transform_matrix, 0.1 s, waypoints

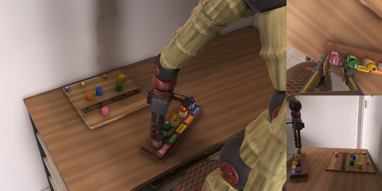R 353 -100 113, 1 0 -100, 34 -94 0, 25. Base. Camera -36 504 878, 47 -61 -65, -77 -63 4
matrix: 0.940 0.340 0.011 0.353 0.340 -0.941 0.004 -0.100 0.012 0.000 -1.000 0.113; gripper: 0.025
base: 0.000 0.000 0.000

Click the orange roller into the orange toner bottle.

matrix: 0.939 0.343 0.013 0.359 0.343 -0.939 -0.002 -0.103 0.012 0.006 -1.000 0.139
base: 0.000 0.000 0.001
